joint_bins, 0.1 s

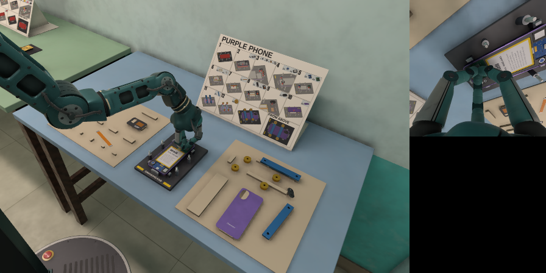R joints -22 21 68 -30 -61 -129, 528 133 40, 1 1 -100, -93 36 0, 0, tips 0 -7 153, 7 4 153, -6 4 153. Torso joints 805. Base. Camera 354 -531 719, 25 69 -68, 96 -29 6

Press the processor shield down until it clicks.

128 126 138 130 122 124 0 128 124 129 132 130 130 124 130 130 128 128 128 128
